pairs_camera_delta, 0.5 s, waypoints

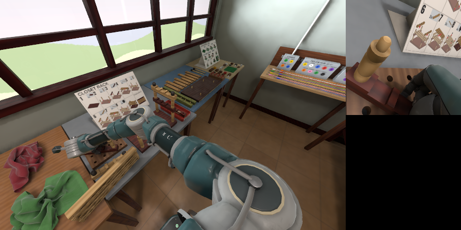R -430 204 693, -1 72 70, -14 -69 71, 14, tips 15 26 124, 15 66 125, 7 44 67, -10 40 59, -21 40 54. Base. Camera 669, 0 -71 -70

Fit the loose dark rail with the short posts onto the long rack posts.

position x=+2 y=-13 z=-12 rotation rx=+0.0 ry=+0.4 rz=+0.3 grip=-14 thumb thumb_x=+1 thumb_y=+12 thumb_z=-3 index index_x=+2 index_y=-13 index_z=-4 middle middle_x=+0 middle_y=+1 middle_z=-4 ring ring_x=+0 ring_y=+1 ring_z=-2 little little_x=+0 little_y=+2 little_z=-3 | base forward=+0 left=+0 turn_left=+0.0
